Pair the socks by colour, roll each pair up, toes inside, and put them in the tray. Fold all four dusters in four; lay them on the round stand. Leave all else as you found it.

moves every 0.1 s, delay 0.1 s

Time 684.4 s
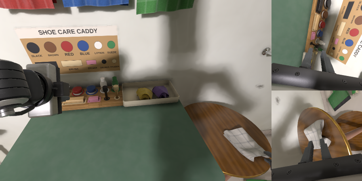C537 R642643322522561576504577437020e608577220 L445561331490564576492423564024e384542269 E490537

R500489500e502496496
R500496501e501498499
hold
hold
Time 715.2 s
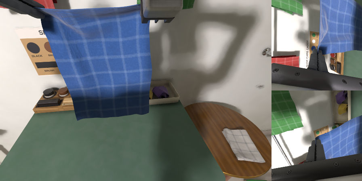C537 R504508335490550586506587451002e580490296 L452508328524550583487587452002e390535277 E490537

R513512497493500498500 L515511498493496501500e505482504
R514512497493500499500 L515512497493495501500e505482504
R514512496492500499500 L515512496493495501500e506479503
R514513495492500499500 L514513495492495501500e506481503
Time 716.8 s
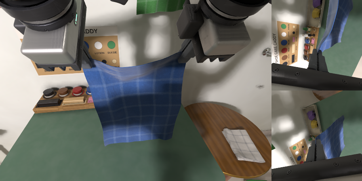C537 R525530321494580559509560420002e599501291 L474530315498580560503560420002e404504281 E490537

R509511487495500500500 L508511486494495500500e510485498
R507510489496500500500 L506509489495496500500e508490499
R504507492497500499500 L505507492497497500500
R501503496498500499500
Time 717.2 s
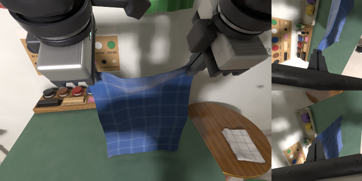C537 R528535316494584554510554416002e602504289 L477535310494585553509553416002e408498280 E490537

R500501498
hold
hold
L500500500
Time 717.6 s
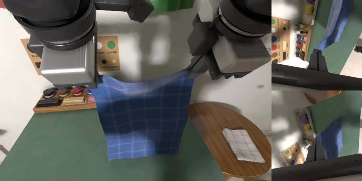C537 R529535315494585553510553416002e602504289 L477535309494585553510553416002e409497280 E490537

hold
hold
hold
hold
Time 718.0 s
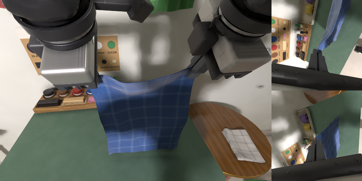C537 R529535315494585553510553416002e602504289 L477535309494585553510553416002e409497280 E490537

hold
R500504503 L500504503
R500509506 L499509506
R499514510500500501500 L499514510
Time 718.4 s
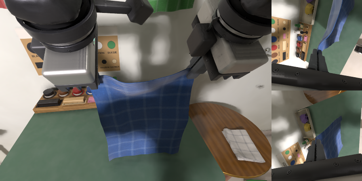C537 R529537317494585553510553416002e602505289 L477537310494585553510553416002e409499281 E490537

R499517513 L498517512
R499518516 L498518515
R498518517 L498518517
R498518518e499507504 L497518518
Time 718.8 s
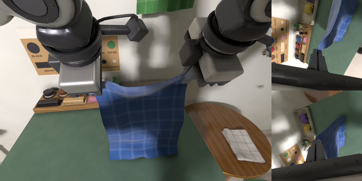C537 R528544322494585553510553416002e603509291 L477544316494585553510553416002e408502282 E490537

R498518519e499506504 L497518519
R497517519 L498517519501500499500
R497516519501500500500 L498517519
R497516519 L497517519
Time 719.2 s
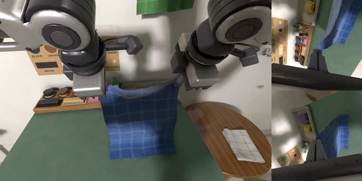C537 R527552330494585553510553416002e602512293 L475552324494585553510553416002e407508285 E490537

R497517519 L498516519
R498517519 L498516520
R498516519 L498516520501500500500
R497516519501500500500 L498517519
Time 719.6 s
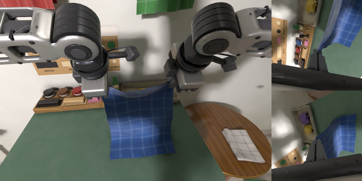C537 R526559339494584553510554416002e601516296 L474559333494584553510553416002e407513286 E490537

R497517519 L497517518
R498518519 L497518518
R498518518501500501500 L498518518501500500500
R498518518 L498518518e503507503
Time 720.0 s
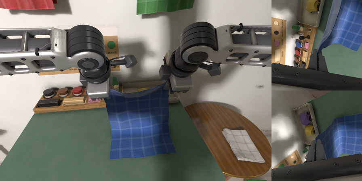C537 R525567347494584554510554417002e598520299 L473567341494584554510554417002e408518288 E490537

R498518518e495506505 L498518518
R497517518501499500500e494503505 L498518518501500500500
R497518518e493506506 L498518518
R498518517501500500500 L498518517
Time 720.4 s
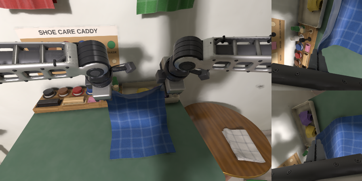C537 R524575356493583555510556417002e595523302 L472576350494583555510555417002e410523290 E490537

R498518517 L498518518501500500500
R498518517 L498519517
R498519517 L497519517501499500500
R498518517501500500500 L498518516
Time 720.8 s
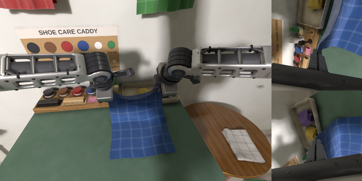C537 R523583363493583556510556418002e593526304 L472583356494583556510556418002e412527291 E490537

R498517515 L498516516501500500500
R498513512 L498513512
R499509509501500500500 L499509508
R499504504 L500505504
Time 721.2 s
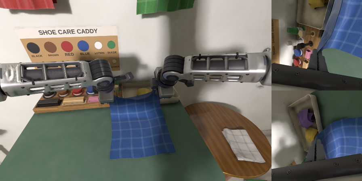C537 R523589369493582557510557418002e590530306 L471589362494582556510557418002e415531293 E490537

R500502501
hold
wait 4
R501496497 L500496497
R503492494 L501492494
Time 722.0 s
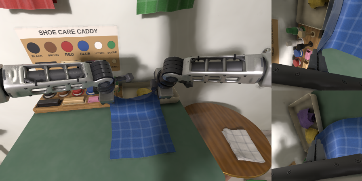C537 R523590370493582557510557419002e590530306 L471590363494582557510557418002e415532293 E490537

R505488489 L502488490
R506487485 L503487486500500501500
R507491481 L504491481
R507496478e512495491 L505496478e495494498
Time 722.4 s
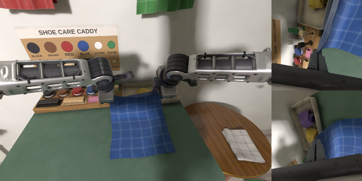C537 R524586365493582557510558419002e593529304 L472586359493582557510557418002e414530292 E490537

R507501476 L505501477e494495497
R506503476 L505503476
R505505476499500501500 L504505476500500500500
R505507476 L504507476
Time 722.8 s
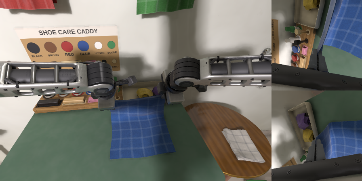C537 R527585355493582557510558419002e598528300 L474585349493582557510557419002e412528291 E490537

R505508477 L504508476
R505509477 L504509477
R504511478 L503512478
R503514479 L503514479
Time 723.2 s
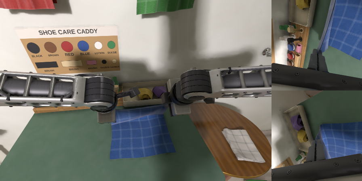C537 R529588345492582557509557419002e602530297 L475588339493582557510558419002e410529291 E490537

R502516480 L503515480
R502517481 L503517481
R502517483 L502518483e503507501
R501518484e500506500 L502519484
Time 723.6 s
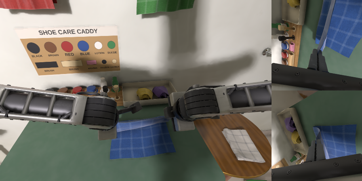C537 R530595336492582557509557419002e604534295 L477595330493582557510558419002e410533291 E490537

R501520485 L502520485
R501521486 L501521486
R502523487 L501522487
R502522488 L502522488
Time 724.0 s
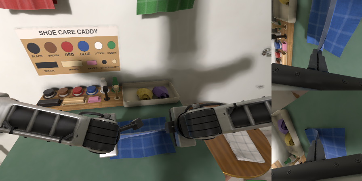C537 R531604329493582557509557419002e604538295 L477604323493582557509558419002e412538292 E490537

R501521488 L502522488
R501520489 L502520490
R501516492 L501515492
R501511494 L500511494
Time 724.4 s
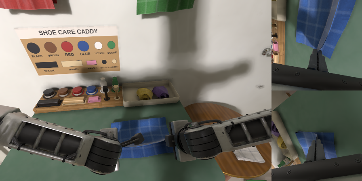C537 R531613324493582557509557419002e603543295 L478613318493582557509558419002e414545291 E490537

R500506497 L500506496
R500502499
hold
hold
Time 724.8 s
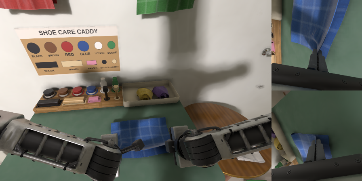C537 R531616323493582557509557418002e603545295 L478616316493582557509557419002e414547291 E490537

hold
hold
R500500500500500500516 L500500500500500500516
hold
hold
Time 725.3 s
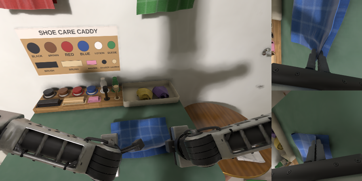C537 R531616323492582557509557419018e603545295 L478616316493582557509557419018e414547291 E490537

hold
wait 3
R501497493499501499500 L501496493499500500500
R503493486498501498500e499495502 L502491486498500499500
R503489484498500499500 L502488484497500499500
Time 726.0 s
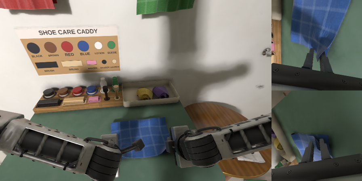C537 R532615321493582556509557418018e603545295 L478616315493582557509557418018e414547291 E490537

R502486486497500499500 L501487486497500500500
R502485489496500499500 L501485489496500500500
R501485493496500500500 L501483492496499500500
R500491497 L501482496496500499500
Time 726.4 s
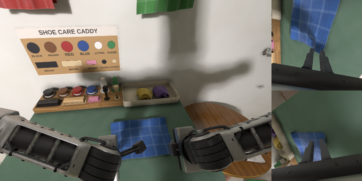C537 R533609316495585553510553416018e604541295 L479609309494585553510553416018e413544291 E490537

L501483498497500499500
L500489500e499489501
R500500500 L500496500e501494501
hold
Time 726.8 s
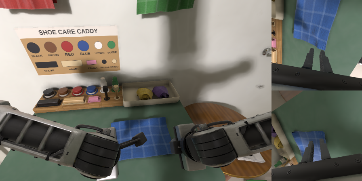C537 R533607315494586551510551415018e605540294 L479603308495587549511549414018e412540292 E490537

hold
B500500499
B500500489
B500500472
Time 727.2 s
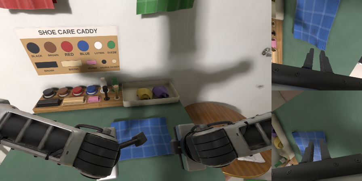C537 R533607315494586551510551415018e605540294 L479603308495587549511549414018e413539292 E490537

L501500500 B500500455
B500500446
B500500447
R500500500 B500500456
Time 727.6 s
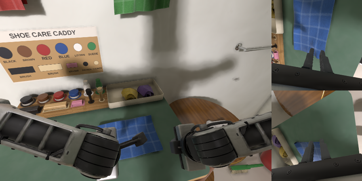C537 R533607315494586551510551415018e603540296 L479603308495587549511549414018e411539290 E490537

B500500472
hold
R499500500 L499500500
hold
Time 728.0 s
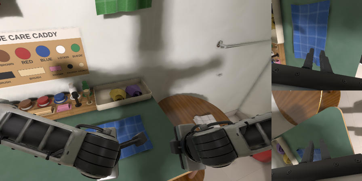C537 R533607315494586551510551415018e605540294 L479603308494587549511549414018e413539292 E490537

hold
hold
R499498503500497499526 L501499500500497499526
R497495505499494499500 L502497501499494498500
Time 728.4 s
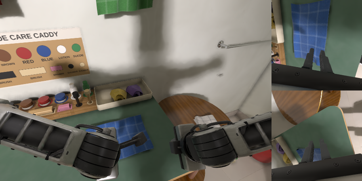C537 R532607315494586551510551415018e605540294 L479603308494587549511549414018e412539292 E490537

R495492509498491498500 L503496502498491498500
R494491511498488497500 L504496502498488497500
R493490512498486496500 L505496503498486497500
R493490513498486496500 L506495503498486496500
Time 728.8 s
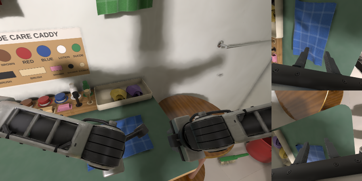C537 R530604319490588547525548416044e605537294 L481601309491588546526546415044e415540292 E490537

R492491514498485496500 L506495503497486496500
R492492514497485496500 L506496503497485496500
R492493513497486496500 L507497503498485496500
R491495513498486496500 L507498503498486497500
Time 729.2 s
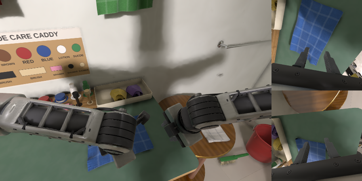C537 R527600325486590541546543422044e605532295 L483599310486591539547541422044e419542294 E490537

R491496513498485496500 L507499503498486497500
R491497514498485496500 L507499504498485496500
R491499514498485496500e490492508 L508500504497485496500
R490501514497485496500e489492509 L508500505498486496500
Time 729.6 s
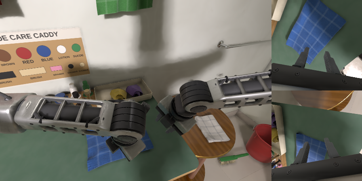C537 R523599331483593533567536435044e600528299 L487599312483593532568534435044e424545295 E490537

R489501514497486497500 L509501504498486496500
R489502514498486496500 L509502505498486496500
R488502515498485496500 L510502505498486496500e511501502
R487502516498485496500 L510502505498485496500e511495503
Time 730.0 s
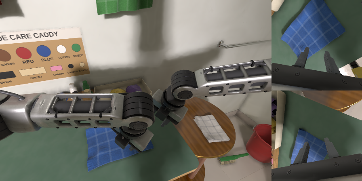C537 R518599337482595527580530448044e596527302 L490599314482595526580529448044e427547295 E490537

R487502516498485496500 L510503506498485496500e510493503
R487503515498486496500 L510503506497486496500e510498502
R487504514497486496500 L510503505497486496500e510503501
R488504514497485496500 L511504505498486496500e512504501
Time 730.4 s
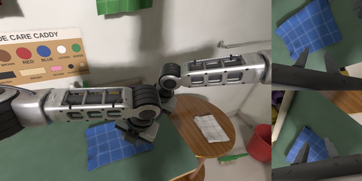C537 R513600344482597519591523466044e588526307 L495600316483597518591522466044e432546296 E490537

R489504513498485497500 L511505506498486496500e511507500
R489505512498485497500 L511505506498485496500e511507500
R489505511498485496500 L511505506498485497500
R490505510498486496500 L511505506498486496500
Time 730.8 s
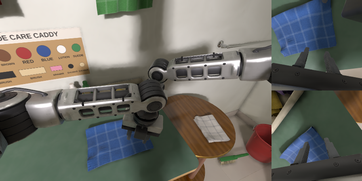C537 R508602349484598511598517486044e579528311 L500602318485598511598516487044e437548296 E490537

R491506508498486496500 L510506506498486496500
R492508507498485496500 L510508507498486496500
R493511506498485496500 L511511507497486496500
R494514506498486496500 L511514506497486496500
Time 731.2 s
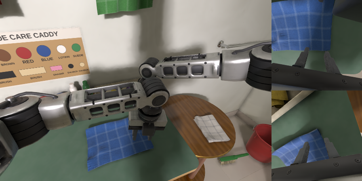C537 R504606353489599504599510511044e569532315 L505606322490599503599510511044e443552296 E490537

R493516505498486496500 L510516506498486496500
R494516504498487497500 L509516506499487497500
R496513503498490498500e485507502 L508513506499490498500
R498509502499493498500e489503501 L506509504499493498500
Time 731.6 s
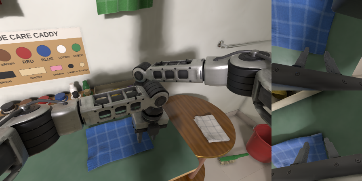C537 R501612355494600499596506529044e561536316 L509612324494600499596506529044e447556294 E490537

R498505500500496499500e493500501 L503505502500496498500
Re499500500
L500500500500500500500
hold
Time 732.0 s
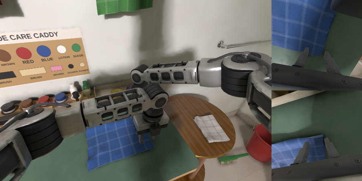C537 R501614355495600498595506532044e559536316 L510614324495600499595505532044e447557294 E490537

R501500501 L500500500
R501502500500501500500 L500502500500501500500
R502504499500502499500 L501504500500502500500
R503507499500503499500 L501507500500503500500
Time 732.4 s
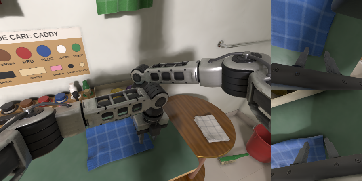C537 R501614355495600499595506531044e560537316 L510614325495600498595505531044e447557294 E490537

R502509499500503500500 L501509499500503501500
R501511499 L500510500
R501510500 L500510500500501500500
R500508500 L500509500
